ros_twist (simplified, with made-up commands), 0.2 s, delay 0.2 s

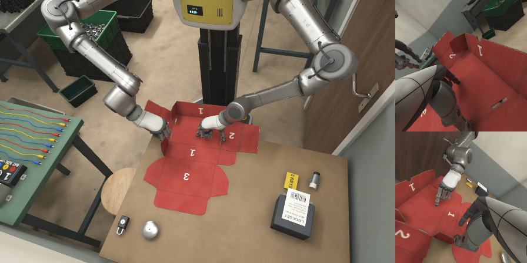R 599 -68 976, 0 1 -100, 4 100 1, 13, tips 15 29 133, 17 69 134, 7 47 79, -11 43 70. L 493 104 865, 15 -1 -99, -9 100 -2, 72, tips 9 11 132, 16 -109 135, 7 -47 80, -11 -43 72. Base. Camera 1036 279 1808, -49 -21 -84, -28 96 -7

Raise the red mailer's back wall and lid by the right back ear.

right_twist: {linear: {x: 0.000, y: 0.000, z: 0.000}, angular: {x: 0.00, y: 0.00, z: 0.00}}
right_gripper: {position: 0.020}
right_thumb: {thumb_x: 0.000, thumb_y: 0.000, thumb_z: 0.000}
right_index: {index_x: 0.000, index_y: 0.000, index_z: 0.000}
right_middle: {middle_x: 0.000, middle_y: 0.000, middle_z: 0.000}
right_ring: {ring_x: 0.000, ring_y: 0.000, ring_z: 0.000}
left_twist: {linear: {x: 0.000, y: 0.000, z: 0.000}, angular: {x: 0.00, y: 0.00, z: 0.00}}
left_gripper: {position: 0.057}
left_thumb: {thumb_x: 0.000, thumb_y: 0.000, thumb_z: 0.000}
left_index: {index_x: 0.000, index_y: 0.000, index_z: 0.000}
left_middle: {middle_x: 0.000, middle_y: 0.000, middle_z: 0.000}
left_ring: {ring_x: 0.000, ring_y: 0.000, ring_z: 0.000}
cmd_vel: {linear: {x: 0.000, y: 0.000}, angular: {z: 0.00}}
